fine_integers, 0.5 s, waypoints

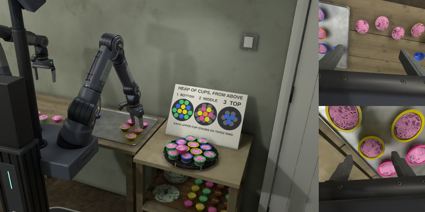R 436 -317 821, 14 -10 -98, 56 83 0, 75. L 410 252 1031, 0 0 -100, 0 100 0, 110. Base. Camera -1058 -902 1644, 87 27 -41, 30 -95 2
43634,-31727,82080,8715,28437,-747,7481,41046,25163,103098,1,-31397,4,11000,0,0,0

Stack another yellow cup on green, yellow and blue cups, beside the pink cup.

43521,-31762,78548,8713,28438,-750,7481,41056,25175,103089,0,-31407,4,11000,0,-2,-1
